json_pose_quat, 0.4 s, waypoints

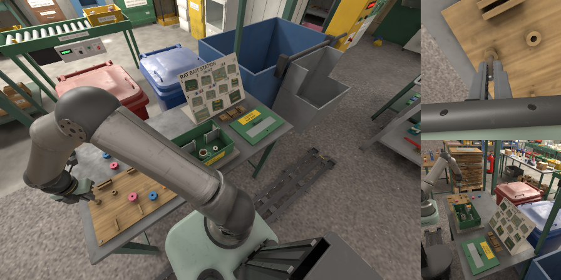R 432 395 67, 0 0 -100, -34 -94 0, 7. Base. Camera -7 108 722, 48 -34 -80, -58 -82 0
{"arm": {"position": [0.432, 0.395, 0.067], "rotation": [0.002, -0.985, 0.174, 0.001], "gripper": 0.007}, "base": [0.000, 0.000, 0.000]}

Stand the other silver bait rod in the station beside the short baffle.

{"arm": {"position": [0.429, 0.379, 0.109], "rotation": [0.001, -0.985, 0.171, 0.001], "gripper": 0.000}}
